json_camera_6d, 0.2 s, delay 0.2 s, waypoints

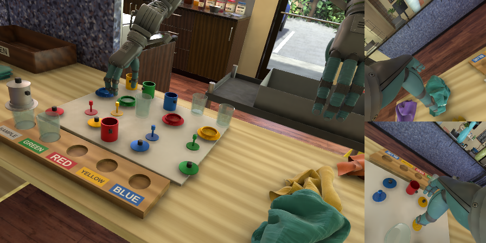R -183 -107 826, -16 86 49, -57 33 -75, 69, tips 15 5 124, 24 89 126, 6 89 126, -10 40 66. L 241 -41 452, -15 86 49, 44 -38 81, 96, tips 15 12 123, 21 -106 124, 4 -106 125, -13 -107 122. Camera 471, 15 -86 -49
{"right": {"position": [-0.183, -0.107, 0.826], "rotation": [0.806, 0.400, -0.437, -0.571, 0.326, -0.754], "gripper": 0.069, "thumb": [0.015, 0.005, 0.124], "index": [0.024, 0.089, 0.126], "middle": [0.006, 0.089, 0.126], "ring": [-0.010, 0.040, 0.066]}, "left": {"position": [0.241, -0.041, 0.452], "rotation": [-0.884, -0.340, 0.321, 0.442, -0.382, 0.812], "gripper": 0.096, "thumb": [0.015, 0.012, 0.123], "index": [0.021, -0.106, 0.124], "middle": [0.004, -0.106, 0.125], "ring": [-0.013, -0.107, 0.122]}}

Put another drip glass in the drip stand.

{"right": {"position": [-0.149, -0.112, 0.863], "rotation": [0.789, 0.405, -0.462, -0.595, 0.314, -0.740], "gripper": 0.070, "thumb": [0.015, 0.005, 0.124], "index": [0.024, 0.089, 0.126], "middle": [0.006, 0.090, 0.126], "ring": [-0.010, 0.040, 0.065]}, "left": {"position": [0.241, -0.041, 0.452], "rotation": [-0.884, -0.340, 0.321, 0.441, -0.382, 0.812], "gripper": 0.096, "thumb": [0.015, 0.012, 0.123], "index": [0.021, -0.106, 0.124], "middle": [0.004, -0.106, 0.125], "ring": [-0.013, -0.107, 0.122]}}
